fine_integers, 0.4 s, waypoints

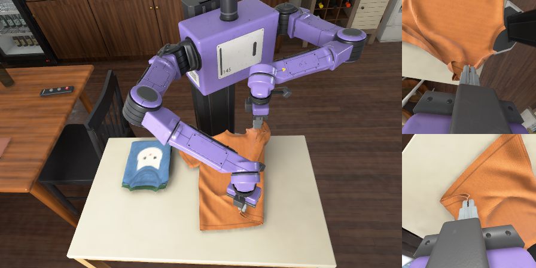R 539 -251 47, 0 0 -100, -84 -54 0, 2. L 348 -67 167, 0 0 -100, -87 50 0, 3. Base. Camera 856 -489 894, -60 24 -76, 46 88 -9
53858,-25076,4665,-27569,15030,-13,232,34764,-6748,16683,15776,-27159,-23,291,0,0,0

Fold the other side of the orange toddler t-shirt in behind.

54905,-24635,5462,-27797,14595,-16,12,34942,-6459,16619,15721,-27068,111,44,0,0,3
